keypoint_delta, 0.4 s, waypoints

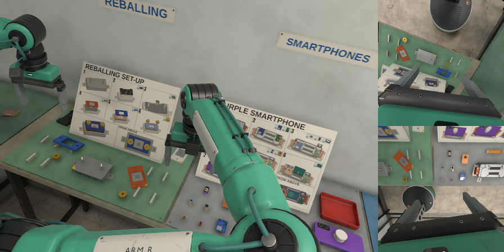R 62 539 520, 0 100 0, 99 0 -15, 110. L -368 488 669, 0 100 0, -99 0 15, 110. Base. Camera 793, 7 61 79, 99 -11 0

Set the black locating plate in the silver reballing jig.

R499499499501501500501500501 L499499499501501500501501500 B581463420
